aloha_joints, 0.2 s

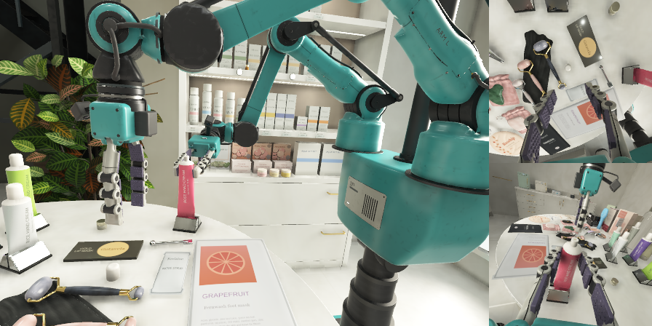R joints 3 59 161 75 76 94, 618 31 148, 29 92 -25, 95 -31 -1, 35. L joints 4 53 118 0 90 161, 704 228 144, 0 0 -100, -25 -97 0, 60. Torso joints 247. Camera 586 635 320, -17 -96 -24, -99 16 7
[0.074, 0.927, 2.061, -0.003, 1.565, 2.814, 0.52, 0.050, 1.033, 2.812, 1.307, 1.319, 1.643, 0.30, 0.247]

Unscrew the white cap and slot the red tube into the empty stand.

[0.077, 0.893, 2.062, -0.004, 1.568, 2.810, 0.52, 0.043, 1.034, 2.826, 1.306, 1.311, 1.645, 0.25, 0.247]
